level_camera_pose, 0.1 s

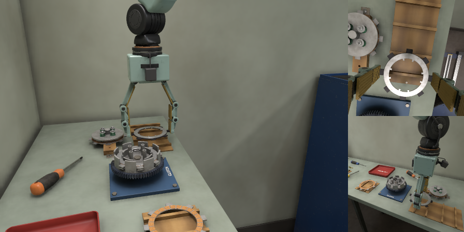R -79 330 841, 1 100 -2, 97 0 23, 127. Base. Camera 395, 0 32 95, 100 0 0
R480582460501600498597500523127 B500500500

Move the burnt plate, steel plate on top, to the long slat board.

R481587465500600500597500523117
